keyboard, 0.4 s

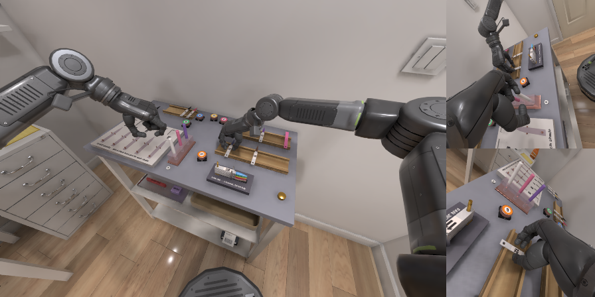R 34 414 424, -3 100 1, -93 -4 35, 17, tips 15 31 125, 24 63 125, 6 63 125, -10 40 66, -21 39 59. L -218 309 355, 6 100 0, -100 6 -8, 13, tips 17 -27 106, 18 -67 107, 7 -43 74, -9 -40 66, -21 -39 59. Base. Head -8 38. Camera 448, 1 71 71, 100 -2 0

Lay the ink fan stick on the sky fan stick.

R> f8 x9 thumb 0 7 -1 index 0 -4 0 middle 0 -4 0
